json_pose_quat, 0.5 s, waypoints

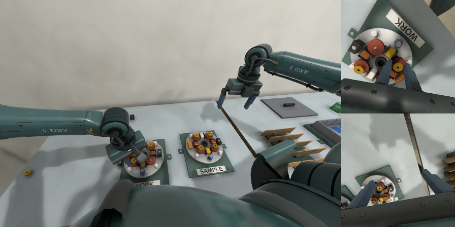R 380 -432 976, 1 1 -100, -36 -93 -1, 110. L 340 31 875, 0 0 -100, -24 97 0, 29. Base. Camera 107 -29 1296, 69 -26 -68, -35 -94 0
{"right": {"position": [0.380, -0.432, 0.976], "rotation": [0.006, -0.983, 0.184, -0.002], "gripper": 0.110}, "left": {"position": [0.340, 0.031, 0.875], "rotation": [0.000, -0.121, 0.993, 0.002], "gripper": 0.029}, "base": [0.000, 0.000, 0.000]}

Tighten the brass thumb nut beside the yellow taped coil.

{"right": {"position": [0.379, -0.432, 0.976]}, "left": {"rotation": [0.000, -0.271, 0.962, 0.002], "gripper": 0.012}}
